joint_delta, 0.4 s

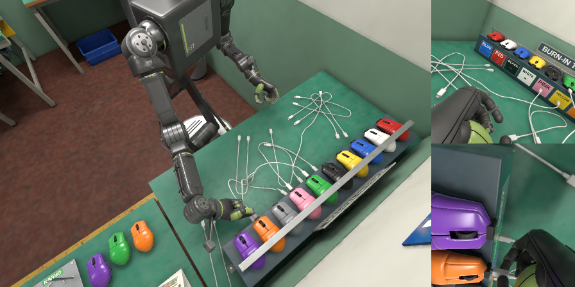R joints 40 18 26 57 43 -90 109, 626 -348 105, 69 72 -10, -12 -2 -99, 0, tips 17 35 106, 19 53 109, 7 45 62, -11 43 56, -22 41 50. L joints -18 16 -24 128 -15 -40 95, 400 73 96, 50 -72 -47, -82 -57 0, 10, tips 17 -29 106, 17 -65 108, 6 -43 74, -10 -40 66, -21 -39 59. Torso joints 459. Base. Camera 641 -518 855, -34 34 -87, 77 63 -5

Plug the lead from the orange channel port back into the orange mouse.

R514504497480498508497500t503520487i505480485m500500500r500500500l500500500 L501500500499500499500501t500501500i500500500m500500500r500500500l501500499 B500500500
